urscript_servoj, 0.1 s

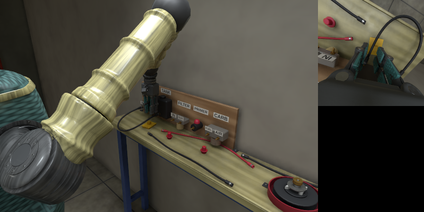R joints 128 9 39 89 -42 -57 55, 795 13 106, 0 0 -100, 13 99 0, 26. Torso joints 534. Camera -135 -634 565, 79 50 -36, 53 -85 -2
servoj([2.2359, 0.1514, 0.6739, 1.5588, -0.7373, -0.9883, 0.9572])
rq_move(196)
set_torso([0.534])

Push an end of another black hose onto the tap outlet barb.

servoj([2.2422, 0.1876, 0.7028, 1.6123, -0.7867, -0.9911, 0.8519])
